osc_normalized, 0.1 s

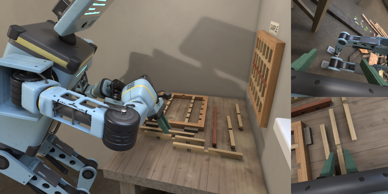R 528 -123 832, 47 -18 -86, -34 -94 1, 24. L 247 146 729, -21 -67 -71, -91 -12 39, 110. Camera 436 -908 1300, 1 92 -38, 100 -2 -2

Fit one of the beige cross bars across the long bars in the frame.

[0.002, 0.000, -0.063, 0.000, 0.000, 0.000, 0.56, 0.000, 0.000, 0.000, 0.000, 0.000, 0.000, -1.00]
